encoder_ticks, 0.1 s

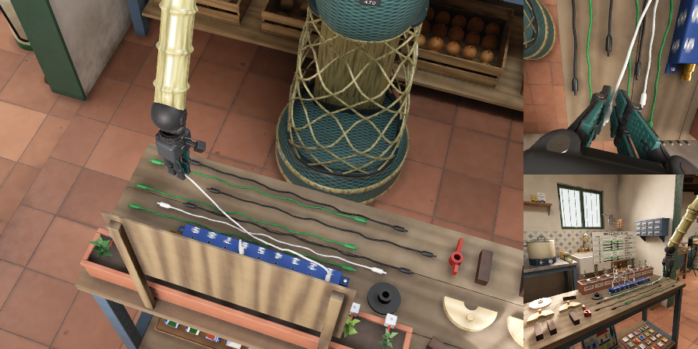R joints 135 19 -9 103 -11 -26 102, 720 -444 880, 6 0 -100, 92 -38 5, 11. Torso joints 643. Base. Camera 1556 -58 2308, -51 -10 -85, -18 98 0
3583,2263,1941,3223,1921,1749,3206,11,643,0,0,2048

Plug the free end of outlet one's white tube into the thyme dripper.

3652,2281,1950,3268,1945,1787,3235,0,643,0,0,2048
